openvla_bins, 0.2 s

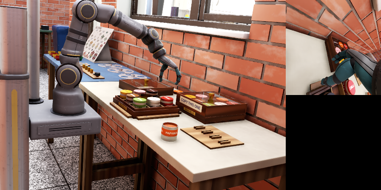R 119 -65 1391, -9 97 25, 94 16 -30, 62, tips 13 2 105, 18 76 106, 3 76 105. Base. Camera 1175, 9 -96 -25

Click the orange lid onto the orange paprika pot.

140 121 162 130 119 126 198 128 128 128 128 128 128 128 128 128 128 128 128
